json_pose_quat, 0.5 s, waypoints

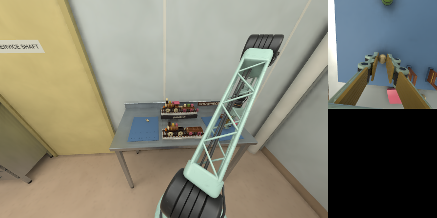R -10 -866 947, 0 0 -100, 62 -78 0, 23. Base. Camera 31 138 1691, 48 -67 -57, -81 -58 0
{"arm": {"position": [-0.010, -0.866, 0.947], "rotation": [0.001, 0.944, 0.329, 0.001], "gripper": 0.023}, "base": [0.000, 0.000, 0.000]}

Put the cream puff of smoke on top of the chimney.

{"arm": {"position": [0.030, -0.829, 0.989], "gripper": 0.021}}
